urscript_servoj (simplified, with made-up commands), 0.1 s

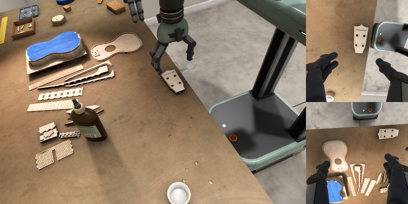R joints 0 106 186 0 -106 -90, 633 -174 226, 0 0 -100, 0 100 0, 126, tips 0 -75 146, 12 74 147, -12 74 147. L joints -13 97 128 0 -98 15, 578 47 130, -1 0 -100, -100 -4 1, 92, tips 0 55 146, 12 -54 146, -12 -54 146. Torso joints 676. Camera 777 514 561, -15 -62 -77, -93 35 -11
right: servoj([0.0071, 1.8455, 0.186, -0.0003, -1.8457, -1.5776])
right: rq_move(0)
right: set_thumb([0.000, -0.075, 0.146])
right: set_index([0.012, 0.074, 0.147])
right: set_middle([-0.012, 0.074, 0.147])
left: servoj([-0.2277, 1.6967, 0.128, 0.0009, -1.7022, 0.2685])
left: rq_move(70)
left: set_thumb([0.000, 0.055, 0.146])
left: set_index([0.012, -0.054, 0.146])
left: set_middle([-0.012, -0.054, 0.146])
set_torso([0.676])

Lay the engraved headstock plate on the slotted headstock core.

left: servoj([-0.2129, 1.7201, 0.131, -0.0007, -1.7267, 0.2538])
left: rq_move(69)
left: set_thumb([0.000, 0.054, 0.146])
